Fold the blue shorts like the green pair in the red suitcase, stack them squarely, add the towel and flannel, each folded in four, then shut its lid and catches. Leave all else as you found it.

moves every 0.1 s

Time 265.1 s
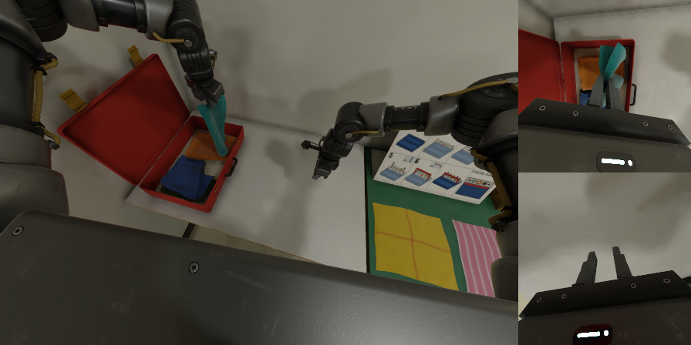C558 R558657348499599511535490593030e603554316 L455610395493593536584525451007e413521340 E510558

L491518503
L485515504501499501500
L481513505501497503500
L479511505501496503500e494512502
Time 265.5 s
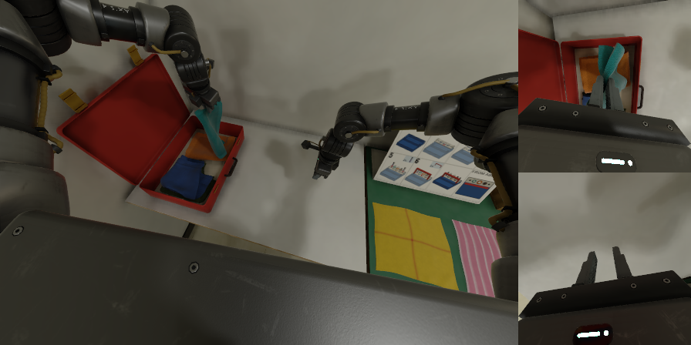C558 R557657348499599511535490593030e603554316 L450616397492593536583526451007e410525341 E510558

L478510506502495503500e489516501
L479511506502495503500
L481513506502495503500
L481514505502495504500
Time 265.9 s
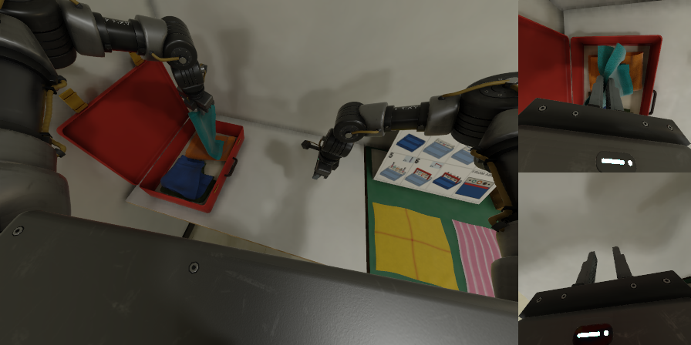C558 R558657348499599511535490593030e603554316 L441621399486592538585531457007e407531342 E510558

L482514505502495504500
L483514504502495504500
L483516504501494504500
L483516505502495504500
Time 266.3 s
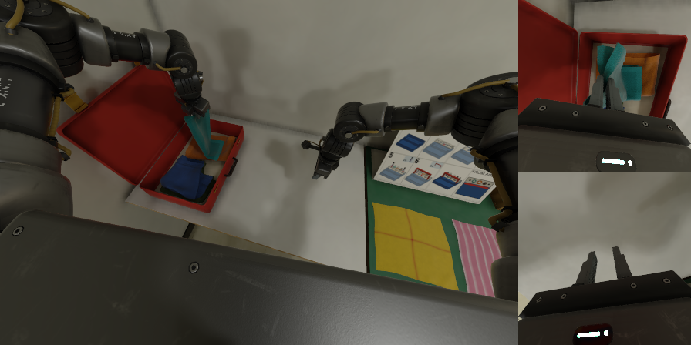C558 R557657348499599511535490593030e603554316 L434627401479590538586536464007e407535343 E510558

L484516505502495503500
L485516504502496503500
L485516504501496503500e498519502
L485517504501497504500
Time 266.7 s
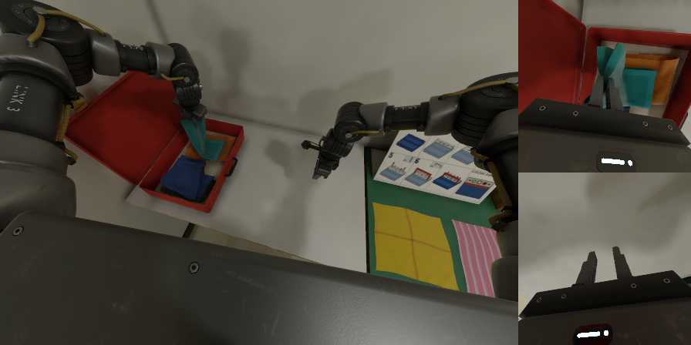C558 R557657348499599511535490593030e603554316 L428634403473588539587540470007e407541344 E510558

L485517504501496504500
L489514503
L493510502501498502500
hold
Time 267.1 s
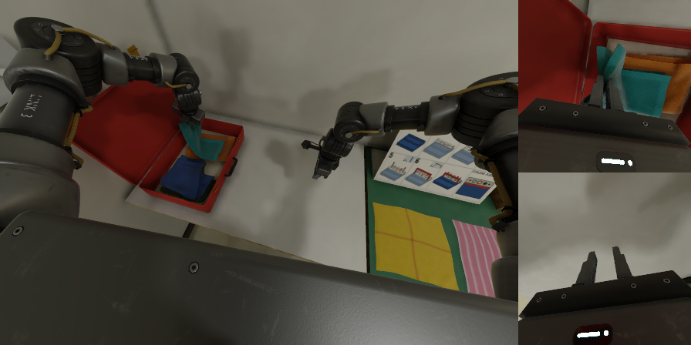C558 R557657348499599511535490593030e603554316 L423640405468587538586543474007e407546344 E510558

L499501500
hold
hold
hold
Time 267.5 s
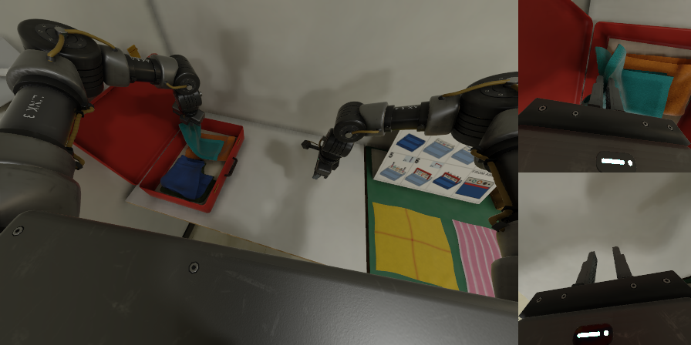C558 R558657348499599511535490593030e603554316 L423640405467586538586544474007e408547344 E510558

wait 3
L500500499
hold
hold
L500503496500499499500
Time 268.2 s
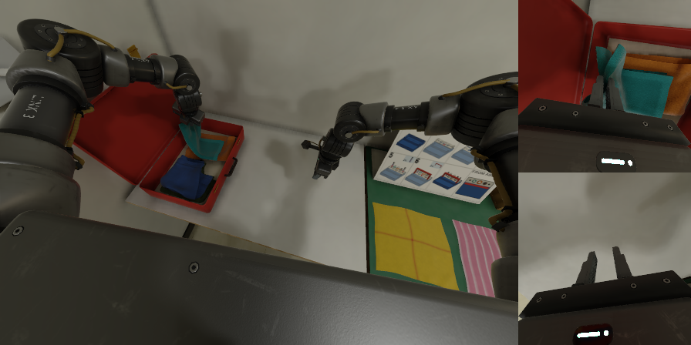C558 R557657348499599511535490593030e603554316 L423640404467586538586544474007e407546344 E510558

L500506491500498498500
L501510486499496496500
L503513485499496495500
L507515486499496494500
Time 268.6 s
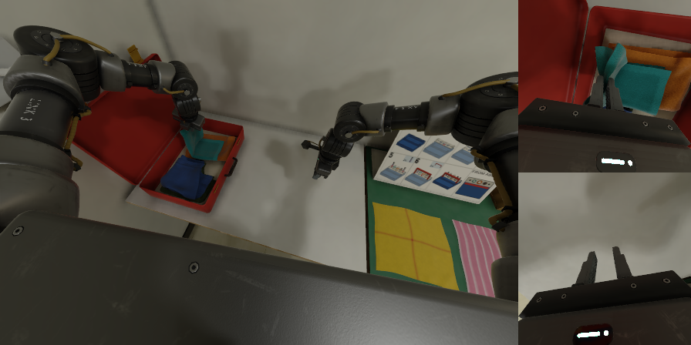C558 R558657348499599511535490593030e603554316 L424645399471589536590538478007e405548344 E510558

L510516489499497493500
L514515491498497493500
L516515492498497493500
L518516492498497493500
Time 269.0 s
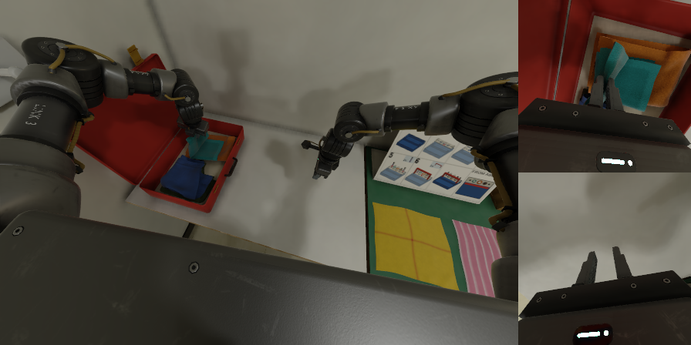C558 R557657348499599511535490593030e603554316 L429651395478592532594529481007e403552343 E510558

L519516493499498492500
L519516494499499492500
L518516495499499493500
L517516495499499493500
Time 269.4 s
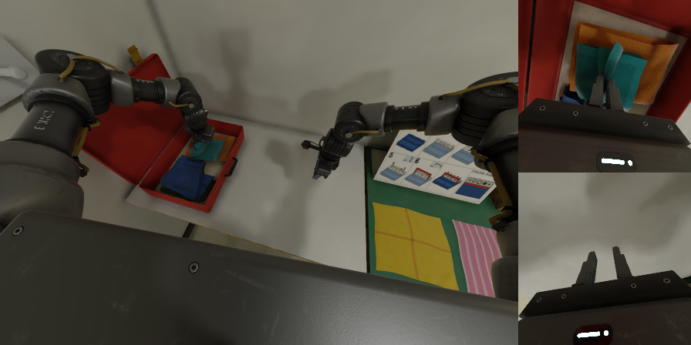C558 R558657348499599511535490593030e603554316 L437658393487594530596519482007e404557343 E510558

L518515495499500493500
L517515495499500493500
L517515496499500493500
L514513497499500494500
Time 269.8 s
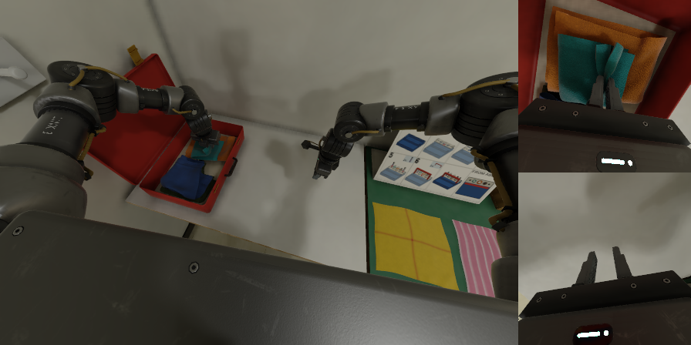C558 R557657348499599511535490593030e603554316 L443664391495596529598510482007e404562343 E510558

L511508498499500495500
L506504498
hold
hold
L500500500
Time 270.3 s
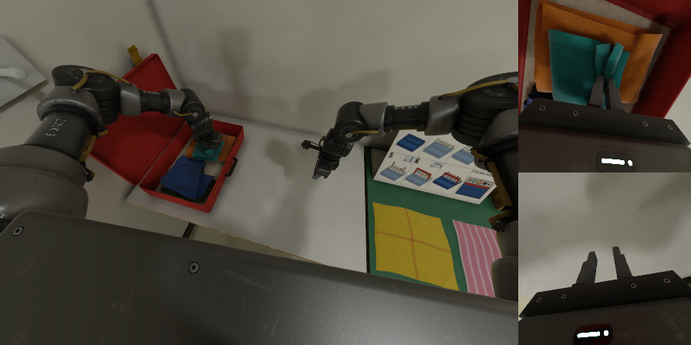C558 R558657348499599511535490593030e603554316 L446665391498596528598507482007e404564343 E510558

hold
L502500500500500500516
L505500499
L507500498500500500521
L508500498
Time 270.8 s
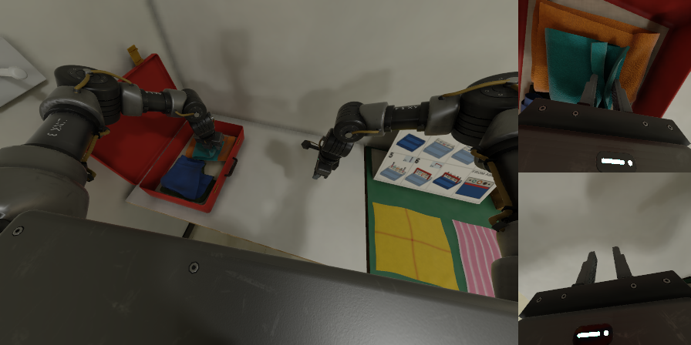C558 R557657348499599511535490593030e603554316 L447666390498596528598507482028e406564343 E510558

L508500499
L508500499
L508499498
L508499498
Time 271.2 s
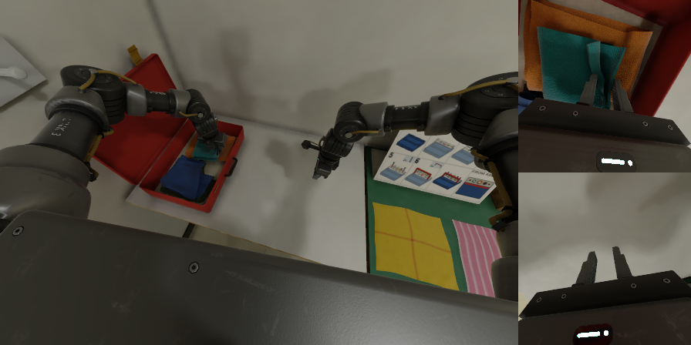C558 R557657348499599511535490593030e603554316 L450666390498596528598507482028e408565344 E510558

L508499498
L508499499
L509499499
L509499499
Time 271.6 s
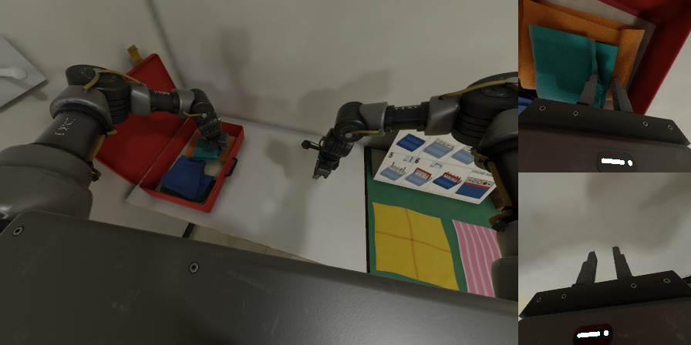C558 R557657348499599511535490593030e603554316 L454665389498596528598507482028e410565345 E510558

L507497498e505494502
L505491499e504492502
L504484499e500489501
L502479499500501501500e499486501
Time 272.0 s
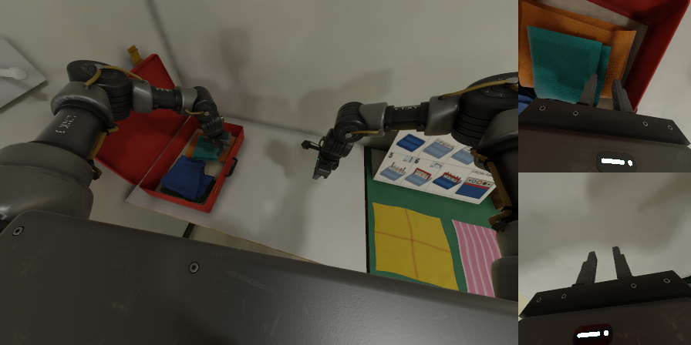C558 R557657348499599511535490593030e603554316 L456662389498596528598507482028e412562345 E510558

L501475499500501502500
L500473499499501503500
L499472499499501503500
L498472498500502503500
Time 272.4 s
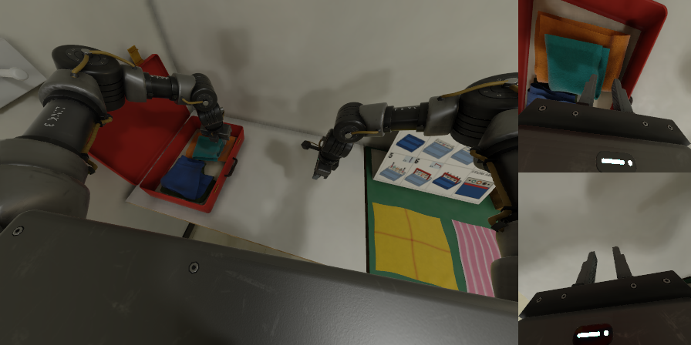C558 R557657348499599511535490593030e603554316 L456652389495596528598510481028e412555346 E510558

L497476498500502503500
L498481498500501503500
L498489499
L500494500
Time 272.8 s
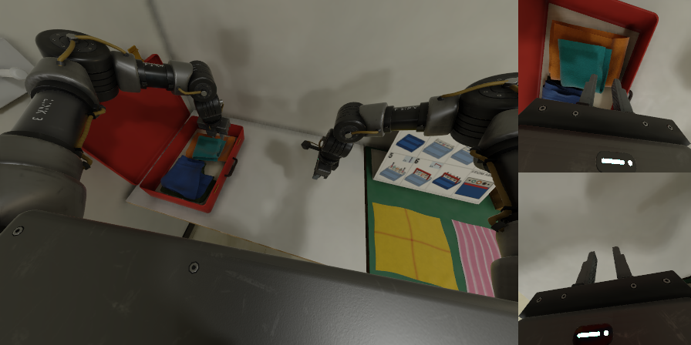C558 R558657348499599511535490593030e603554317 L455644388493596529597514479028e412550346 E510558

hold
L500500500
hold
E501499
E516488
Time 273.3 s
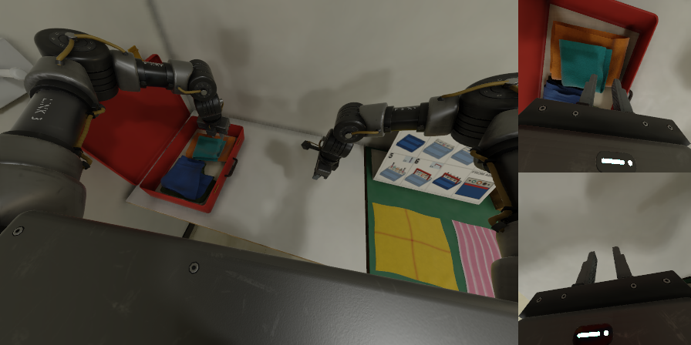C558 R558657348499599511535490593030e603554316 L456643388493596528597514479028e412550346 E510558

E544468
E575446
E595432
E594433
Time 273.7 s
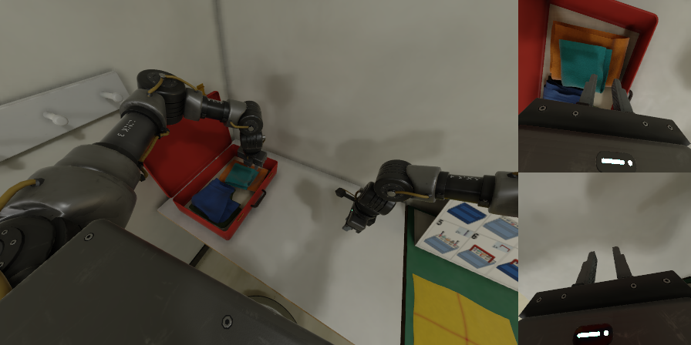C546 R588660323503599511561490579030e622557279 L502646392501596529586514451028e447553364 E527546

E571450
hold
hold
hold
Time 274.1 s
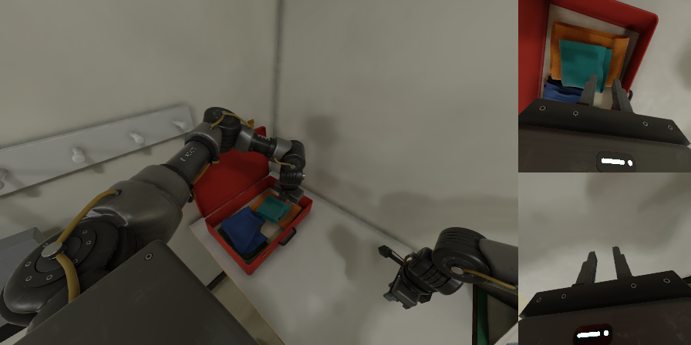C538 R603662303505599510575490566030e628560254 L531649387507596529575514436028e473555370 E538538

hold
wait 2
L500498500500500500506
L498491501500501501500
L496481502501501502515
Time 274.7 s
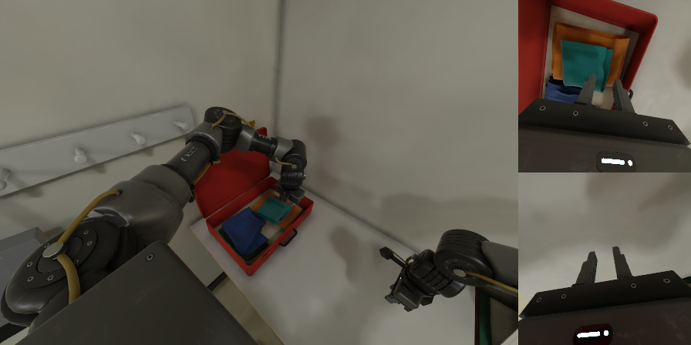C538 R603662303505599510575490566030e628560253 L532646387506596529574515435039e473554370 E538538

L493470504502501503500
L490463506502501503509
L488460508502501504500e494468497
L486461509503501504509e495463495
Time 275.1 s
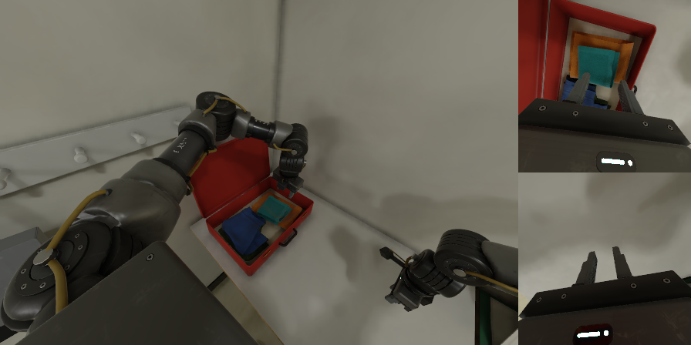C538 R603662303505599510575490566030e628559254 L528634390503595531573519434052e471544370 E538538

L485463509503501504500e495464494
L484464509502501504503e493468494
L483465510502501505500e492472494
L482465511503501505500e492470492
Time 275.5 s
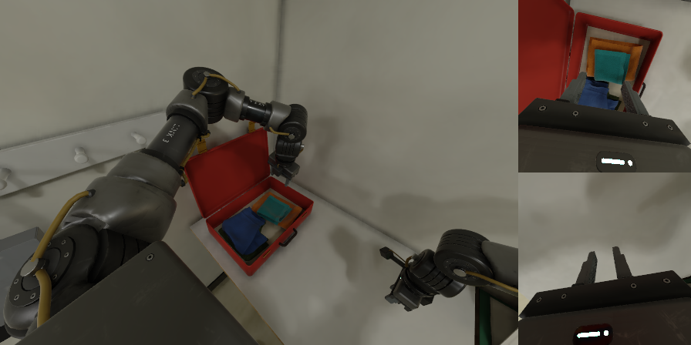C538 R603662303505599510575490566030e628560254 L521617394498594535570527434064e468531368 E538538

L480464512503500505500e491467490
L478464513503500505500e489470490
L476465514503501505500e488469488
L474466515503501505500e486472488
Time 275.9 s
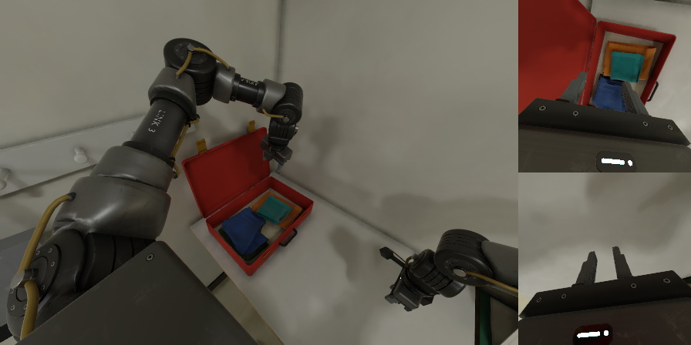C538 R603662303505599510575490566030e628559254 L512603400492592539568534435064e463518364 E538538

L473468516503501504500e484477490
L471472517503500505500
L471478518503500505500
L471484519503500505500
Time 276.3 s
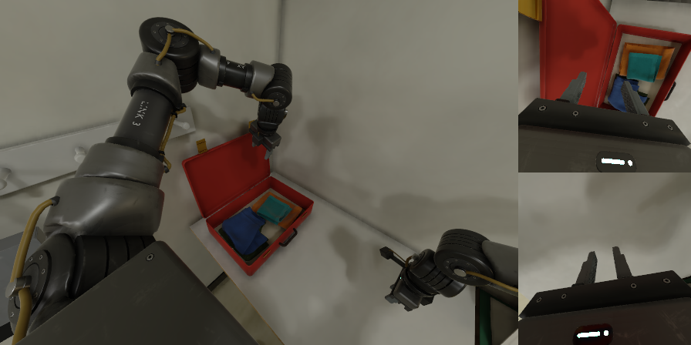C538 R603662303505599510575490566030e628559254 L501592407487589543565541436064e457511361 E538538

L470489522505500506500
L468492524506500507503
L467493525507500507500
L467494525507500507500
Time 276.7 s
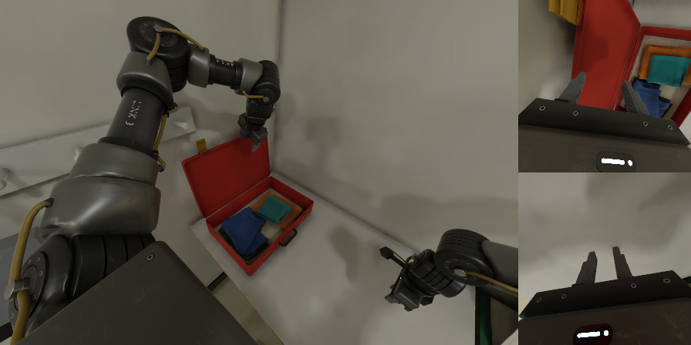C538 R603662303505599510575490566030e628559253 L488589417479584550561551440067e451510361 E538538

L473496521506500506500
L481498515504500504500
L490499508
hold
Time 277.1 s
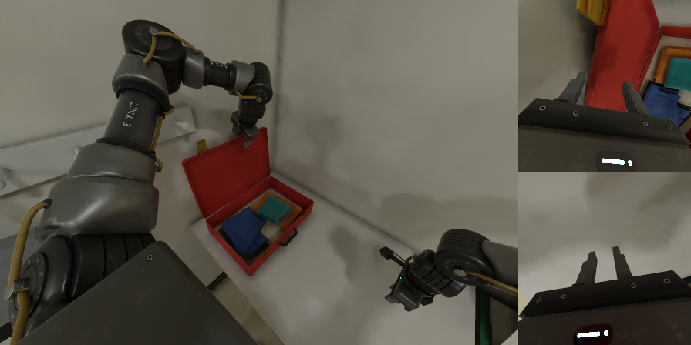C538 R603662303505599510575490566030e628559253 L481588422475580554558557442067e448512361 E538538

L500500500
hold
hold
L498504502
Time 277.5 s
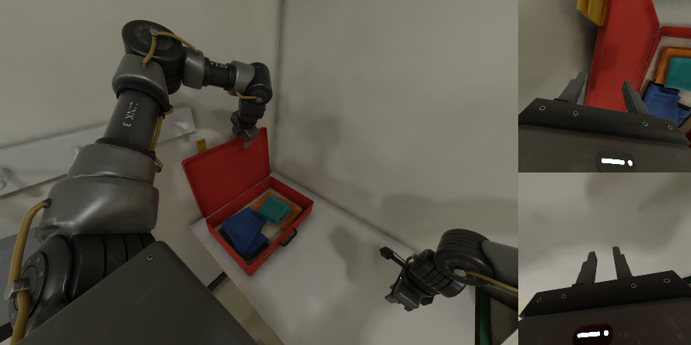C538 R603662303505599510575490566030e628559254 L481588422475580554558557442067e447512361 E538538

L495508504
L492513507
L490516509500500500497e496508504
L489518510e496509504
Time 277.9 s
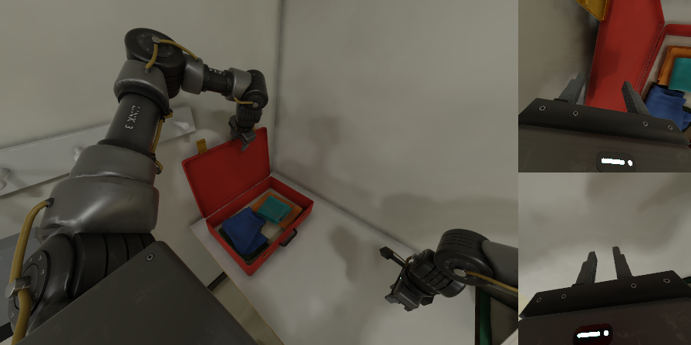C538 R603662303505599510575490566030e628559254 L478593425475580554558557442067e446514363 E538538

L490517510
L492514507
L494510505e494511505
hold
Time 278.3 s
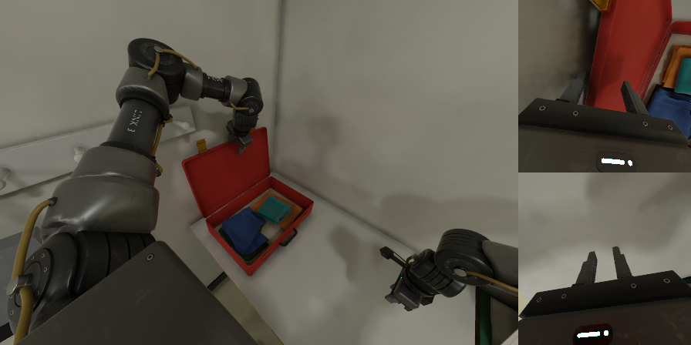C538 R603662303505599510575490566030e628559253 L475599428475580554558557442064e444518364 E538538

hold
L500500500
hold
hold
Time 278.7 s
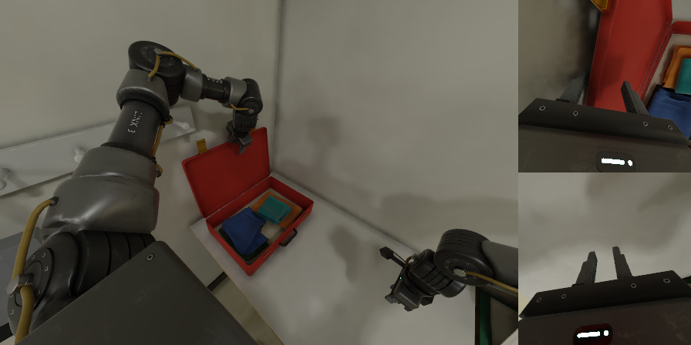C538 R603662303505599510575490566030e628559254 L475599429475580554558557442064e444519365 E538538

L502498497500500500497
L505497495500500499492
L508495492499500499500
L510495490498500499492
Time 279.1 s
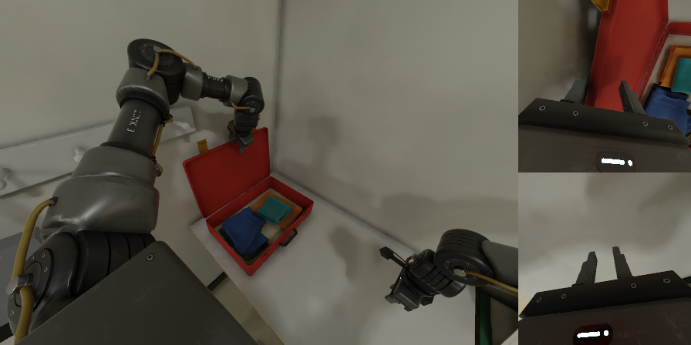C538 R603662303505599510575490566030e628559253 L477598426476581554559556442051e444518365 E538538

L512496488498500498500
L512497488
L512497489499500498500
L511498489498500499495
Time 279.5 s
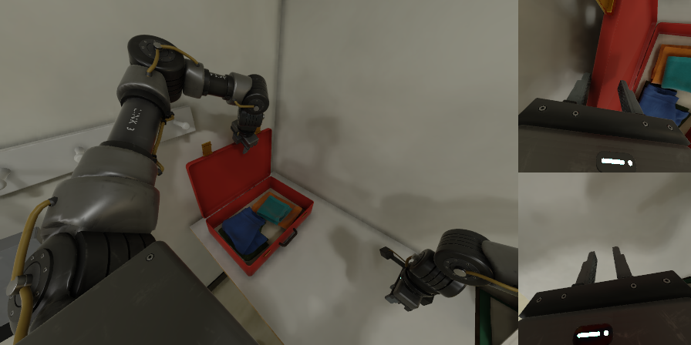C538 R603662303505599510575490566030e628559253 L481597422478582552560554441046e446517364 E538538

L512498489498500499500
L512499489498500499500
L512499489499500498500
L511500488499500499497
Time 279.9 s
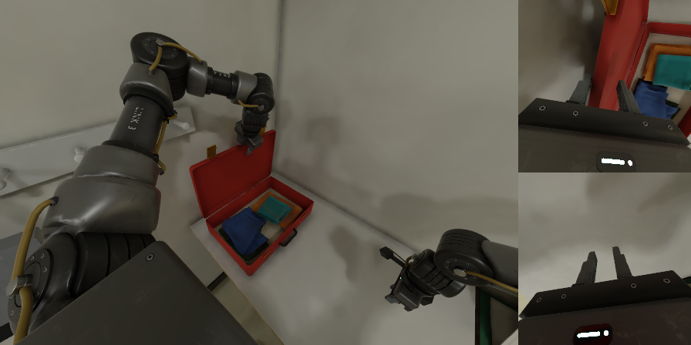C538 R603662303505599510575490566030e628559254 L485596418479584550561551439046e448516364 E538538

L511500488499500499500
L512501489499500499500
L512501489499500499500
L511501489499500499497
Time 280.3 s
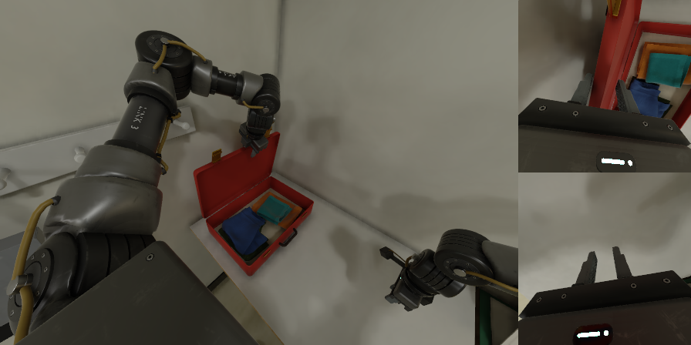C538 R603662303505599510575490566030e628559254 L491596412480585549561550439040e451515363 E538538

L509501491499500499500e506496498
L506501494499500499500
L503501497
hold
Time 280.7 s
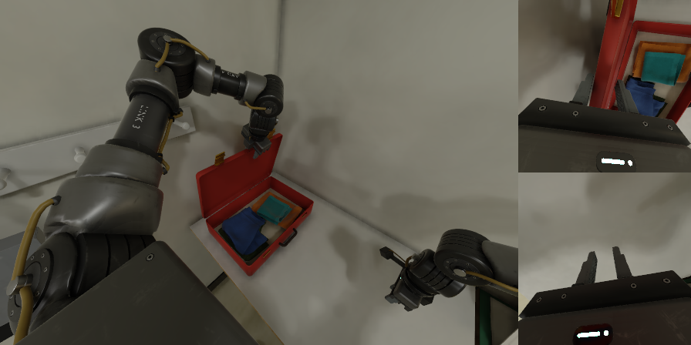C538 R603662303505599510575490566030e628559254 L493597410481586548562549438040e453514363 E538538

hold
hold
L505501495
L510502489500500500496
L516504484499500499500
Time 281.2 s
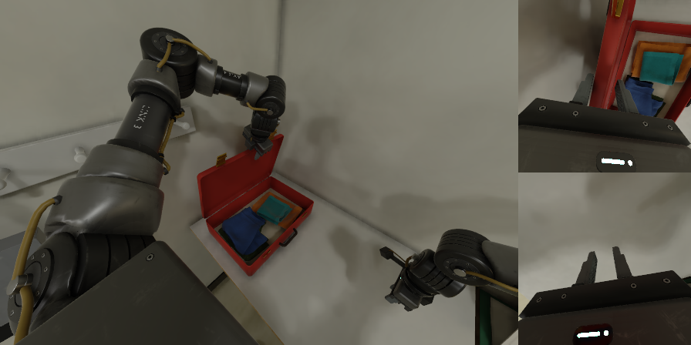C538 R603662303505599510575490566030e628559253 L495597408481586548562548438040e455514363 E538538

L520507481
L521509479e522496496
L521511479e526492493
L520512481e525495494
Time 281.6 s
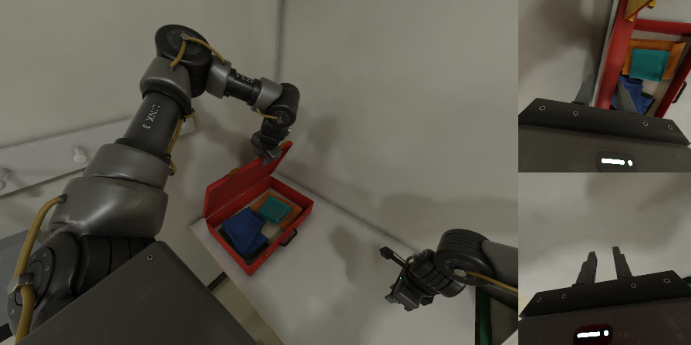C538 R603662303505599510575490566030e628559253 L503601400482586547562547438037e463513361 E538538

L520513481
L518515482
L518517482500500500503
L517518483
